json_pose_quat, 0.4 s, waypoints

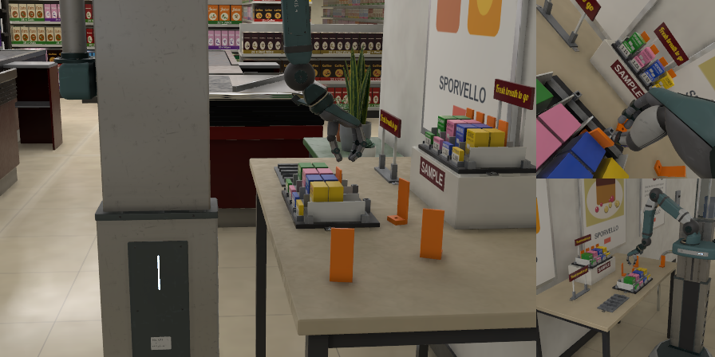R 48 -461 993, -9 -5 -99, 7 -100 4, 17, tips 15 31 124, 21 62 125, 4 63 125. Base. Camera -1610 -104 1348, 97 -9 -24, -9 -100 1
{"arm": {"position": [0.048, -0.461, 0.993], "rotation": [0.022, 0.998, 0.036, -0.048], "gripper": 0.017, "thumb": [0.015, 0.031, 0.124], "index": [0.021, 0.062, 0.125], "middle": [0.004, 0.063, 0.125]}, "base": [0.000, 0.000, 0.000]}

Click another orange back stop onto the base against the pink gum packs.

{"arm": {"position": [-0.014, -0.573, 0.991], "rotation": [0.035, 0.983, 0.108, -0.142], "gripper": 0.016, "index": [0.021, 0.063, 0.125]}}
